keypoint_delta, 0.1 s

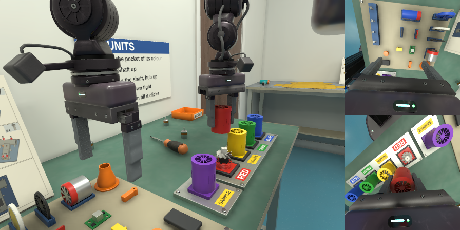R 122 155 516, 0 100 1, -91 0 -41, 51. L -107 144 288, 0 100 0, -81 0 59, 110. Base. Camera 281, -1 25 97, 100 4 0

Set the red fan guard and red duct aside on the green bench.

R501499538501500468500500529 L518500515533500476468499523 B500500500
